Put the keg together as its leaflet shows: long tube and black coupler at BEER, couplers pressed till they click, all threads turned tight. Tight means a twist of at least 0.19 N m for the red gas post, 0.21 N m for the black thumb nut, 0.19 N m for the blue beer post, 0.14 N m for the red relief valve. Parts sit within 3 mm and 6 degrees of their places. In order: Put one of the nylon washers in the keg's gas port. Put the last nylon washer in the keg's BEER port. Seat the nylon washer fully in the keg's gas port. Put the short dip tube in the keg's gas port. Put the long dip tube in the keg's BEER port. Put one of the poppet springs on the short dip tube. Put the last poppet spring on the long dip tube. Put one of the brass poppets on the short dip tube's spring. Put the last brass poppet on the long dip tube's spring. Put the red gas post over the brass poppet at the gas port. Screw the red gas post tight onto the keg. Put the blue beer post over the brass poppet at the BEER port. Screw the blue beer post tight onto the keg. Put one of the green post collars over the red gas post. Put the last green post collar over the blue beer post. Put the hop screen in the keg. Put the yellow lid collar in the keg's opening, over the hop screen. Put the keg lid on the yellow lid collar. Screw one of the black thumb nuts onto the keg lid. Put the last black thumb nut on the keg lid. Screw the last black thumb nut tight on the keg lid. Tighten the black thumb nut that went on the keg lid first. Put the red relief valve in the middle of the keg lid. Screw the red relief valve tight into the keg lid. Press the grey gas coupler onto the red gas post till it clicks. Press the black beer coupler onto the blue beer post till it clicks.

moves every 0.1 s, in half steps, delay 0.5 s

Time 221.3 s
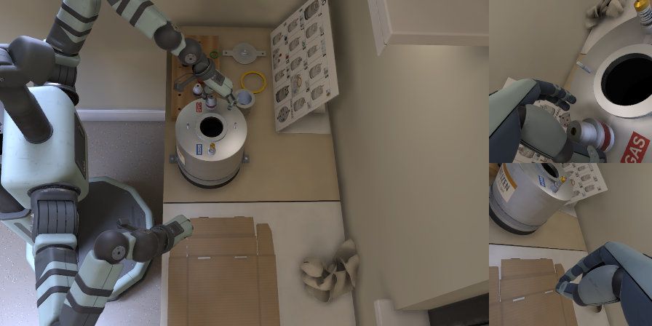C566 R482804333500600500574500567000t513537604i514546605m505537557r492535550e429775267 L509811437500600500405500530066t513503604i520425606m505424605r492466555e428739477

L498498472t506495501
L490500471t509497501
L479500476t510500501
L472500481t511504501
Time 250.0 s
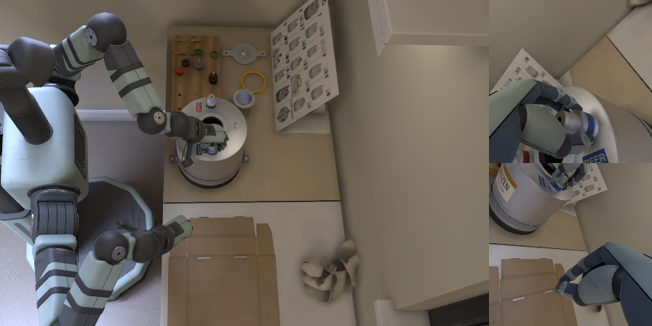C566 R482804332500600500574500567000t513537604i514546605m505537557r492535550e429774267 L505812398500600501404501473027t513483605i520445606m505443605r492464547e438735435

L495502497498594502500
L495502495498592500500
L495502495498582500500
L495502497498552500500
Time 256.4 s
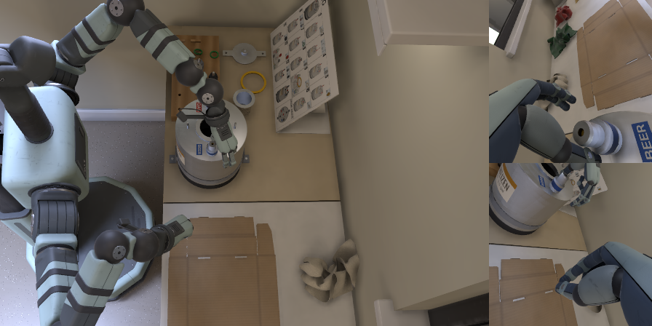C566 R483804333500600500574501567000t513537604i514546605m505537557r492535550e429775267 L512811394500600500447500585065t508502604i520424606m506425605r492466556e445744459

L467500488t513499501
L463500499t513504501
L468498513t510508500
L476498521t505508500e494500520
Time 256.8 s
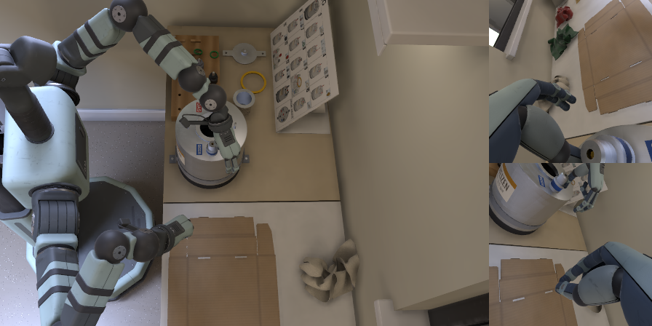C566 R483804333500600500574501567000t513537604i514546605m505537557r492535550e429775267 L513811390500600500447500585059t504495603i520424606m506425605r492466556e447745456

L486500523t499506500e496502519
L495502524t495503500e495502517
L501500522t494501500e499502513
L506498521t494500500e502504508
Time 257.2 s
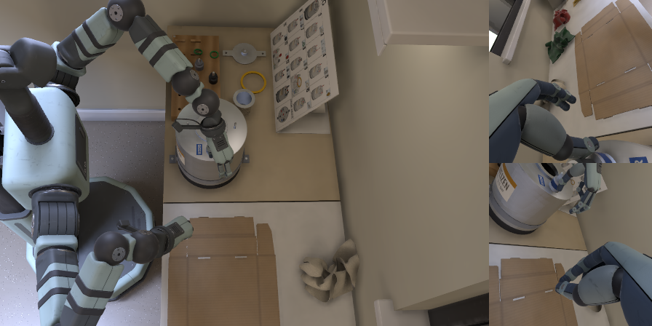C566 R482804332500600500574500567000t513537604i514546605m505537557r492535550e429775266 L507811387500600500447500585054t517491605i520424606m506425605r492466556e446743455

L514498518t494499500e506506501
L521500512t493498500e509510496
L525500503
L523500493t495495500
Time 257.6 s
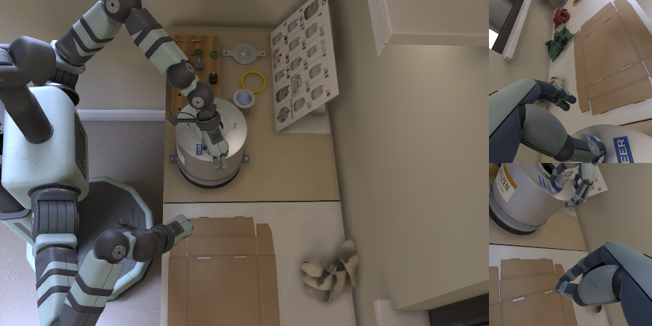C566 R483804332500600500574500567000t513537604i514546605m505537557r492535550e429775267 L505811392500600500447500585061t517498604i520424606m506425605r492466556e443743461

L519498484t496493500
L512498477t499492501
L501498473t502492501
L492498473t505493501
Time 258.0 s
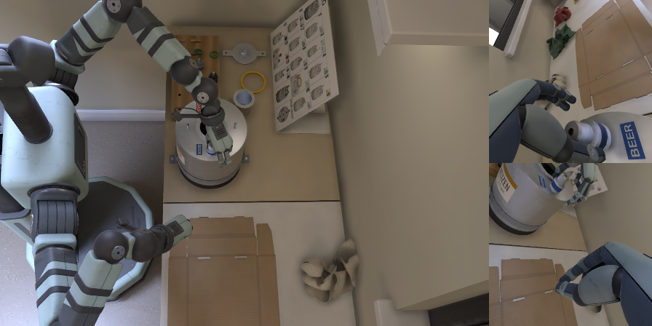C566 R482804333500600500574500567000t513537604i514546605m505537557r492535550e429775267 L509811395500600500446500584065t513502604i520424606m506425605r492466556e445745461

L485498477t507494501
L476500481500500500500t510496501
L469500488t511500501
L465500497t512504501
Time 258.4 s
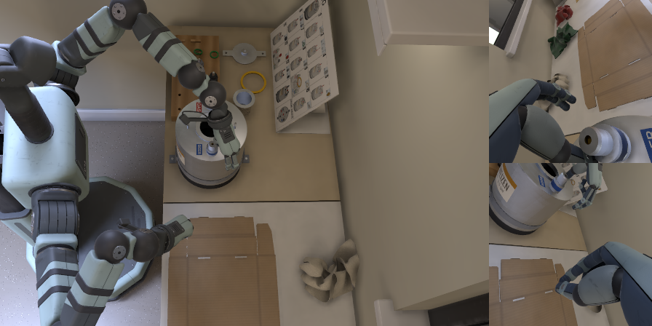C566 R483804333500600500574501567000t513537604i514546605m505537557r492535550e429775267 L513812392500600500446500584062t506499604i520424606m506425605r492466556e447745458

L468500511t510508500
L473500520t506510500
L486500523t502509499
L495500524t497505500
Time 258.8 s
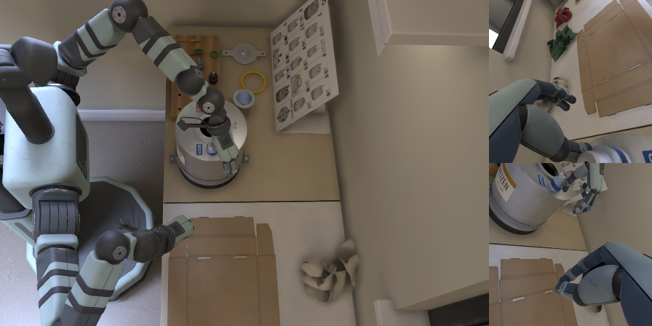C566 R483804332500600500574501567000t513537604i514546605m505537557r492535550e429775267 L511811387500600500447500585051t507488604i520424606m506425605r492466556e447745455

L501500522t495502500
L506498521t494500500
L514498518t494499500
L521498512t494498500
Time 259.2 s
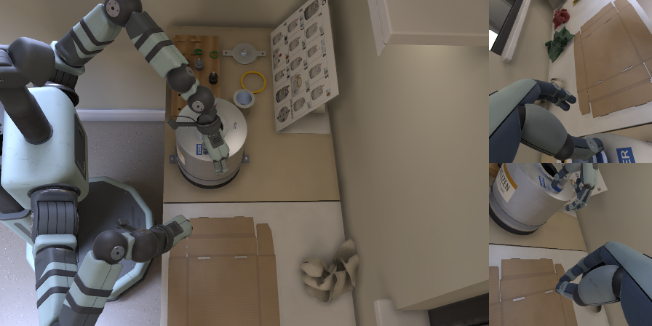C566 R482804333500600500574500567000t513537604i514546605m505537557r492535550e429775267 L505811390500600500447500585059t519496605i520424606m506425605r492466556e444743459

L523500501t494497500
L521500492t496495500
L517500484
L512498479t500493501
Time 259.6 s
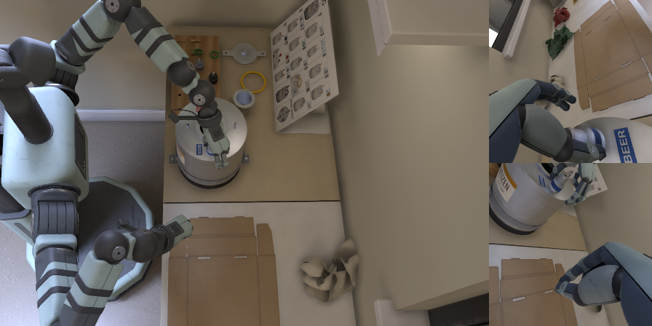C566 R482804332500600500574500567000t513537604i514546605m505537557r492535550e429775267 L507811394500600500446500584063t515500604i520424606m506425605r492466556e444743461

L503498475t502492501
L492498473t505492501
L485498475t507492501
L475500479t510494501
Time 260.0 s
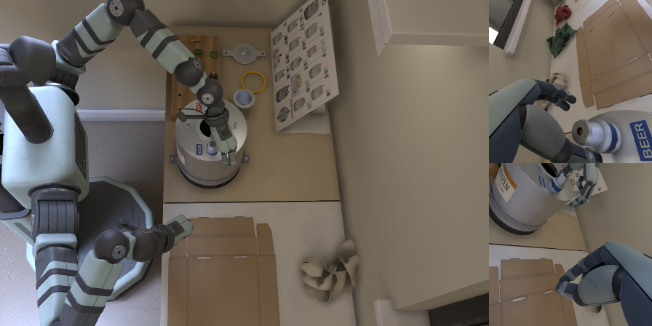C566 R483804333500600500574501567000t513537604i514546605m505537557r492535550e429775267 L511812394500600500446500584065t509502604i520424606m506425605r492466556e445745459

L475500487t512498501
Lt513502501
L488500502t510506500
Lt507508500
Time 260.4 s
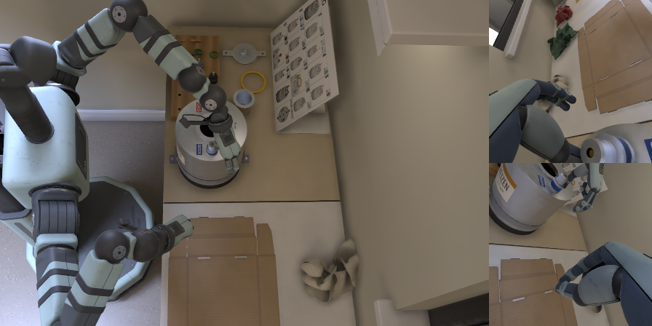C566 R483804333500600500574501567000t513537604i514546605m505537557r492535550e429775267 L513812389500600500447500585057t504494604i520424606m506425605r492466556e447745455

Lt503508500
L493500504t500509500
L481500506t498510500
L474500512t496510499
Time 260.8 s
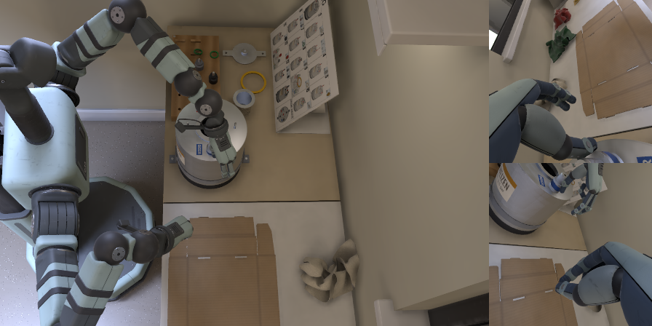C566 R482804332500600500574500567000t513537604i514546605m505537557r492535550e429775266 L510811387500600500447500585052t514489605i520424606m506425605r492466556e447744455

L475498519t495510499
L485498526t494508499e494502522
L493500526t494504499e498504521
L501502522t495501499e501504514
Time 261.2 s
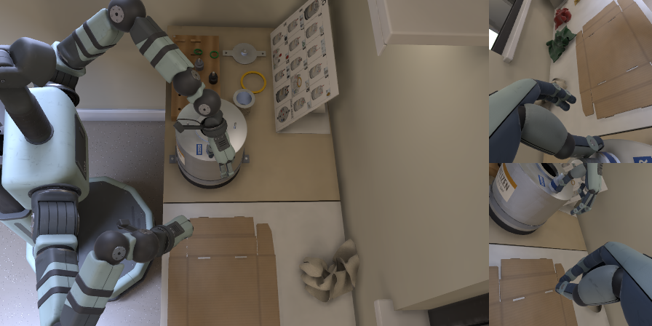C566 R483804332500600500574500567000t513537604i514546605m505537557r492535550e429775267 L508812387500600500447500585056t519493605i520424606m506425605r492466556e446744456

L508500521t496499500
L513498516t499496501
L519498510t500495501
L521498504t501494501
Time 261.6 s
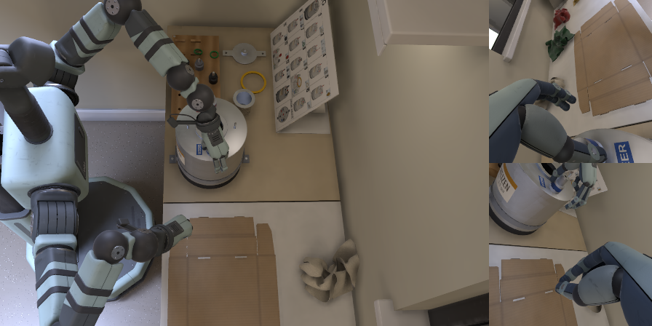C566 R482804333500600500574500567000t513537604i514546605m505537557r492535550e429775267 L505812391500600500446500584066t514502604i520424606m506425605r492466556e444743460

L521498494t500493500
L515500485t501493500
L510500478t501491501
L503498473t503491501
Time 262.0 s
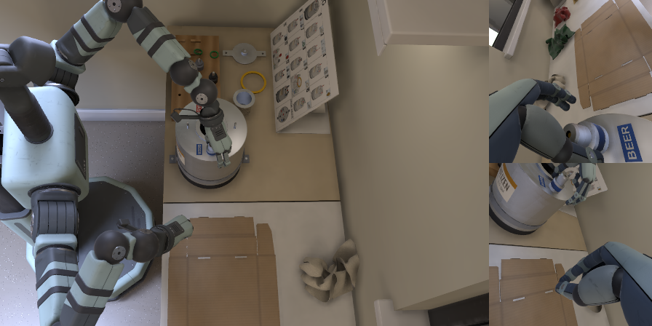C566 R482804333500600500574500567000t513537604i514546605m505537557r492535550e429775267 L508812394500600500447500585065t512502604i520424606m506425605r492466556e444744462

L494498471t506491501
L482498473t508492501
L473500479t510494501
L467500490t512499501
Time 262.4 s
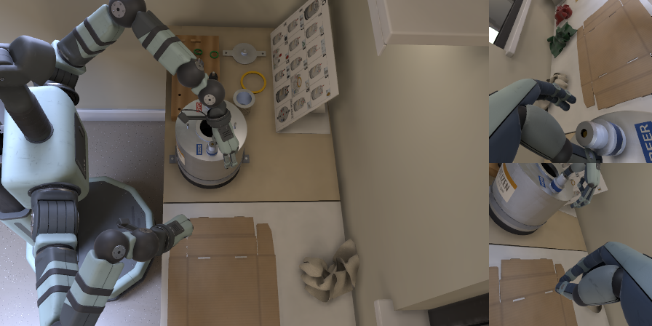C566 R483804333500600500574501567000t513537604i514546605m505537557r492535550e429775267 L512812394500600500446500584064t509501604i520424606m506425605r492466556e446745459

L465500501t512503500
L472500512t507507500
L479500519t503507500
L486500521t498506500
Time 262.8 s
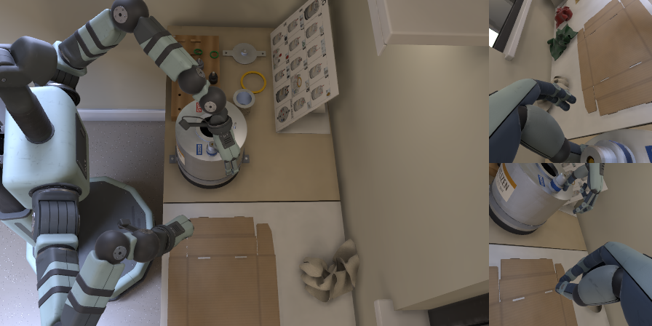C566 R483805332500600500574501567000t513537604i514546605m505537557r492535550e429775266 L512812388500600500447500585052t507489604i520424606m506425605r492466556e447745455

L493500524t496506500
L499498523t494505500
L507498523t493504500
L516498519
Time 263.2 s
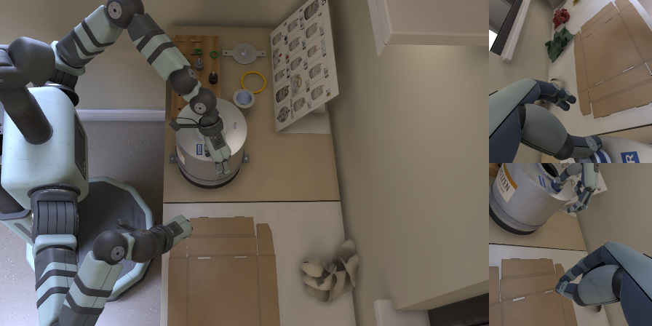C566 R482804333500600500574500567000t513537604i514546605m505537557r492535550e429775267 L506812389500600500447500585055t519492605i520424606m506425605r492466556e445743458

L521500512t494499499
L523500501
L521500492t497496500
L515498485t499495500
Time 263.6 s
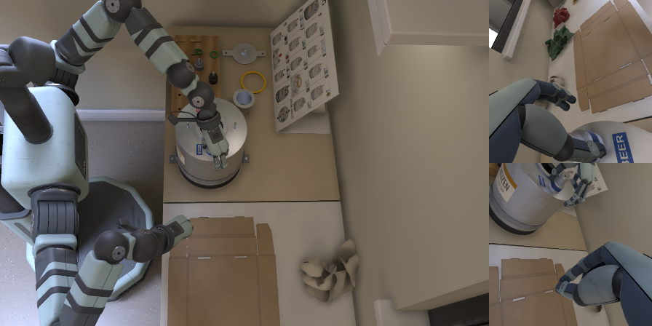C566 R482804332500600500574500567000t513537604i514546605m505537557r492535550e429775267 L506812393500600500447500584063t516500605i520424606m506425605r492466556e444743461

L510498480t501495500
L501498475t503494501
L492498473t505495501
L483498477t508496501
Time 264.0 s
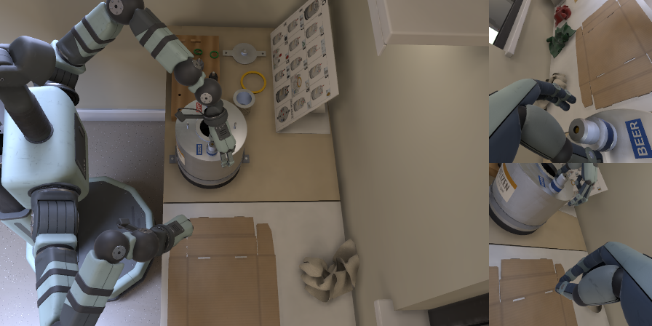C566 R483804333500600500574501567000t513537604i514546605m505537557r492535550e429775267 L511812395500600500447500584064t509501604i520424606m506425605r492466556e446745459

L476500481t510497501
L467500488t513499501
L463500498t514503501
L466500511t512508501
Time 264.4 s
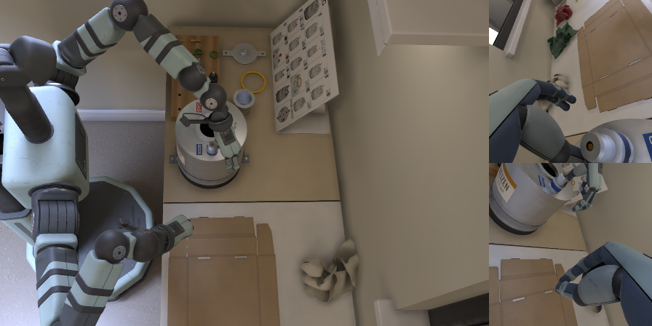C566 R483804333500600500574501567000t513537604i514546605m505537557r492535550e429775267 L513812391500600500447500585061t505498603i520424606m506425605r492466556e447745456

L474500522t507509500e492502522
L487500525t503508500e494504522
L495502524t496503500e495502517
L501500522t494501500e499502513
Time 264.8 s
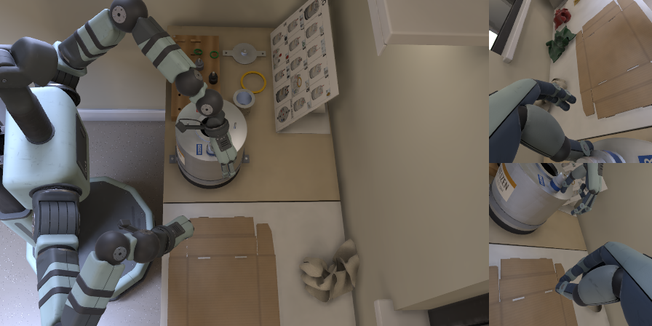C566 R483804332500600500574500567000t513537604i514546605m505537557r492535550e429775266 L509812386500600500447500585051t513488604i520424606m506425605r492466556e446744455

L506498521t493499500
L514498518t493498500
L521498512
L525500503t493496500
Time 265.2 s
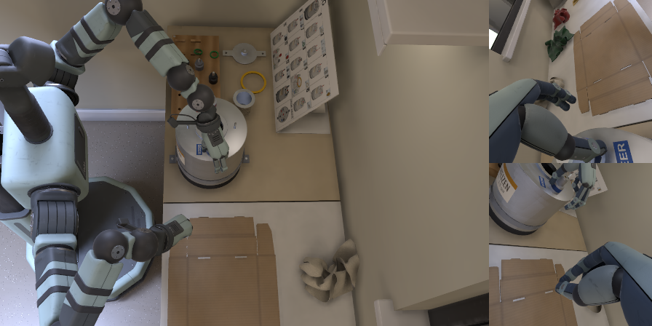C566 R482804333500600500574500567000t513537604i514546605m505537557r492535550e429775267 L505812391500600500447500585061t520497605i520424606m506425605r492466556e444744459

L523500493t494494500
L517498484t496493500
L512498477t500493500
L501498475
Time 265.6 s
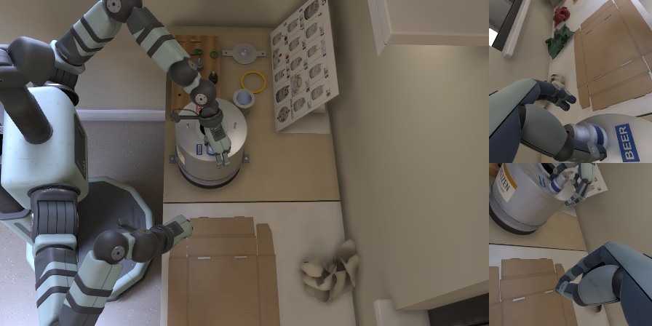C566 R482804333500600500574500567000t513537604i514546605m505537557r492535550e429775267 L507812395500600500447500585063t516500605i520424606m506425605r492466556e444744462

L493498475t505495500
L483498479t507497500
L476500483t509499501
L469500490t512502501
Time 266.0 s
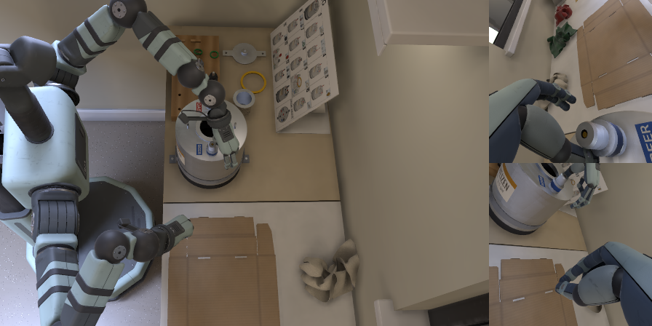C566 R483804333500600500574501567000t513537604i514546605m505537557r492535550e429775267 L513812393500600500446500584061t506498604i520424606m506425605r492466556e447746458

L462500496t515503502
L458502503t518507502
L460502516t518512501
L475500530t512515499
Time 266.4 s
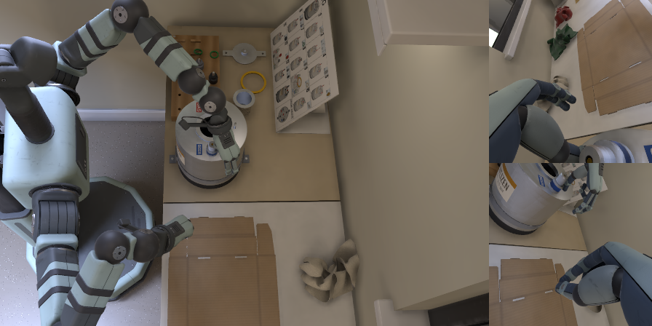C566 R483804333500600500574501567000t513537604i514546605m505537557r492535550e429775267 L512812388500600500447500585055t503491603i520424606m506425605r492466556e447745455

L494500530t501508499
L505502524t494502500
L512502518t491499501
L504500520t493498500
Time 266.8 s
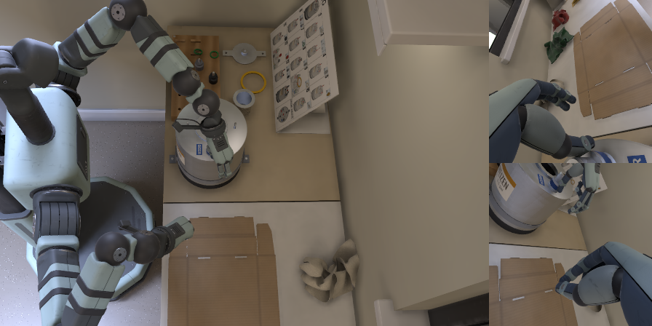C566 R482804332500600500574500567000t513537604i514546605m505537557r492535550e429775266 L506812388500600500447499585055t518492605i520424606m506425605r492466556e445744458

L491500526t494497500
L485502526t496497500
L486504521t499499500
L490502512
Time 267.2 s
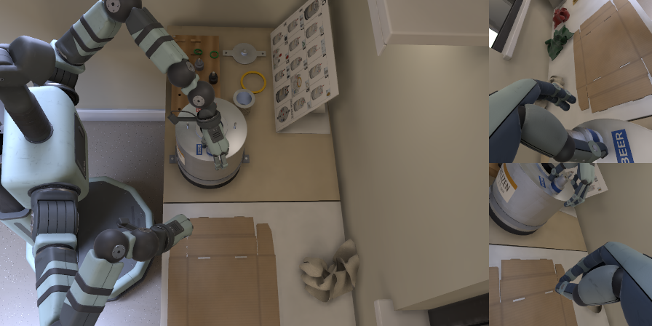C566 R483804333500600500574501567000t513537604i514546605m505537557r492535550e429775267 L506812393500600500447500585062t518499604i520424606m506425605r492466556e444744461

Lt501500500
hold
hold
hold
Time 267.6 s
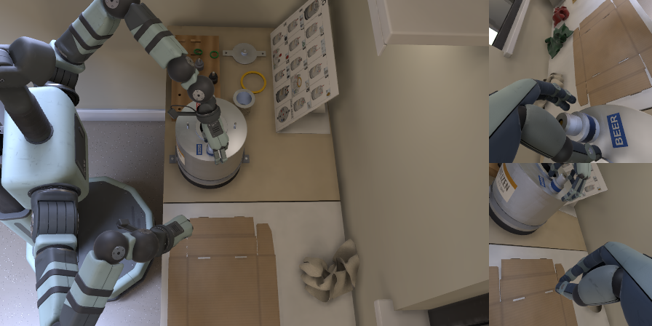C566 R482804333500600500574500567000t513537604i514546605m505537557r492535550e429775267 L505813398500600500447500585060t512497605i520424606m506425605r492466556e442744465

L498498502
L503494493
L507490484
L508490480
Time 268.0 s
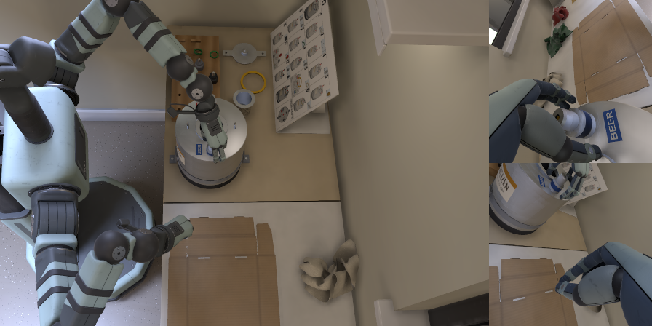C566 R483804332500600500574500567000t513537604i514546605m505537557r492535550e429775267 L504813399500600500447500585060t512497605i520424606m506425605r492466556e442744466

L509490482
L514492491
L518496500
L522496499
L523498491t499494501
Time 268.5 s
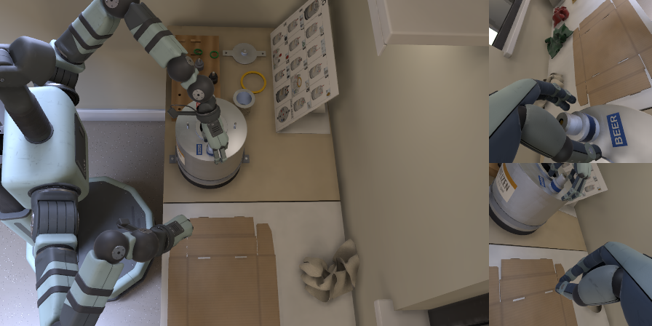C566 R482804333500600500574500567000t513537604i514546605m505537557r492535550e429775267 L506812396500600500447500585060t512497605i520424606m506425605r492466556e443743463

L517498482t498492501
L509500474t500490501
L500498471t502488501
L490498471t506489501
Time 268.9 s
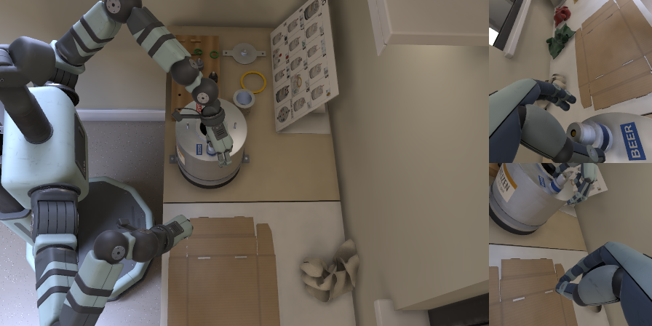C566 R482804333500600500574500567000t513537604i514546605m505537557r492535550e429775267 L509811395500600500446500584065t514502604i520424606m506425605r492466556e445744460

L479500478t509491501
L472500483t511495501e500500502
L466500493t513500501
L469500506t510504500
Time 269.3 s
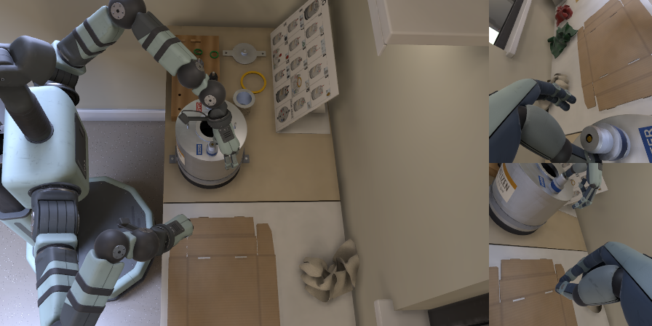C566 R483804333500600500574501567000t513537604i514546605m505537557r492535550e429775267 L513811392500600500446500584066t507502604i520424606m506425605r492466556e447745457

L477498515t504505500
L482500520t498506500
L488500523t495505500
L495500524t494505500
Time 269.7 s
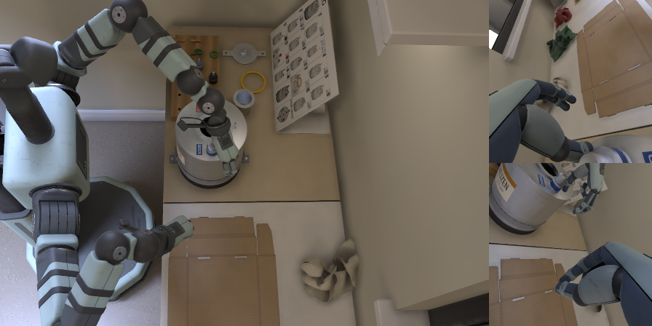C566 R483804332500600500574501567000t513537604i514546605m505537557r492535550e429775266 L511811387500600500447500585051t509488604i520424606m506425605r492466556e447745455

L505498524
L513498524t494503499
L520500516t494501499
L522500508
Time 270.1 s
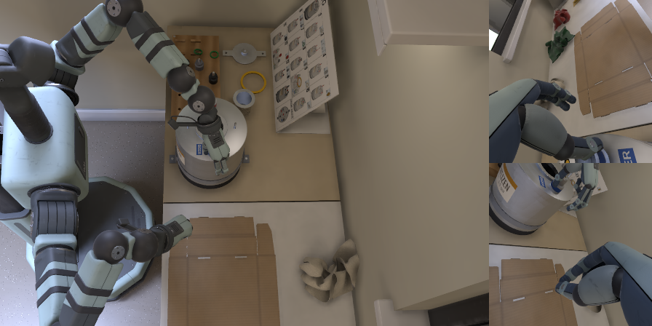C566 R482804333500600500574500567000t513537604i514546605m505537557r492535550e429775267 L506811389500600500447500585056t518493605i520424606m506425605r492466556e445743459

L522498497t496497500
L520498488t498496500
L514498481
L505498476t502495501
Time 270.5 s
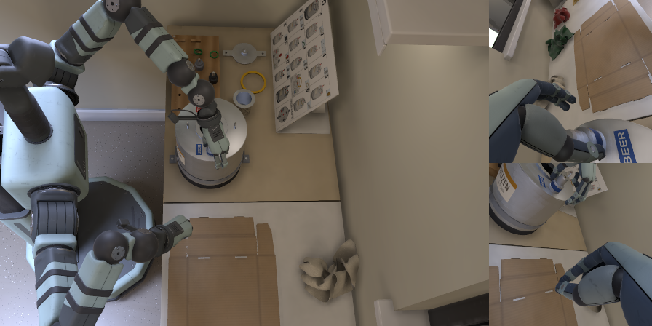C566 R482804333500600500574500567000t513537604i514546605m505537557r492535550e429775267 L507811394500600500446500584063t514500604i520424606m506425605r492466556e444744462

L497500476t504495501
L489500476t507494501
L481498479t508496501
L472498483t511497501
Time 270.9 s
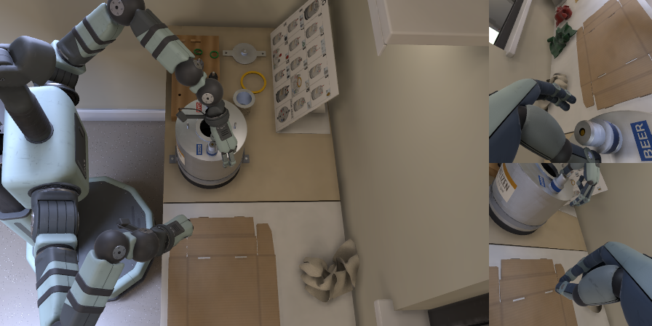C566 R483804333500600500574501567000t513537604i514546605m505537557r492535550e429775267 L512811394500600500446500584063t508500604i520424606m506425605r492466556e447745458

L465498489t514499502
L458500496t517503501
L464500512t516508501
L474500524t509510500
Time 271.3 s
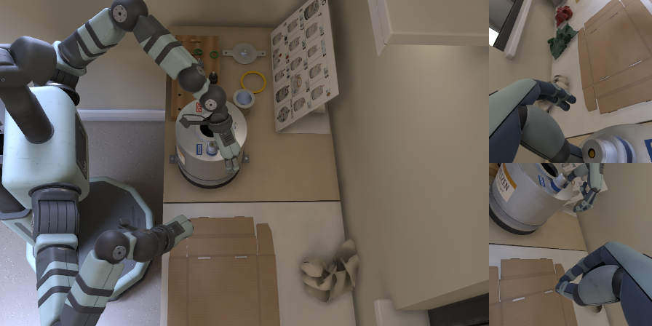C566 R483804333500600500574501567000t513537604i514546605m505537557r492535550e429775267 L513812390500600500447500585060t504496604i520424606m506425605r492466556e448745456

L489500527t499506500
L499500525t494502500
L504500522t493500500
L510498518t495500500
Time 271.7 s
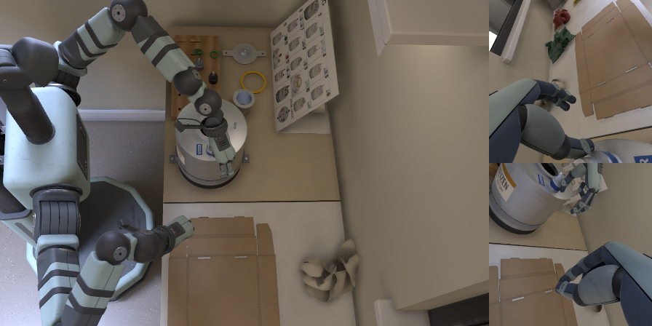C566 R483805332500600500574500567000t513537604i514546605m505537557r492535550e429775266 L508811387500600500448500585051t513488605i520424606m506425605r492466556e446744456

L517498515t494499499
L520500510
L515500505t494496499
Lt496495500
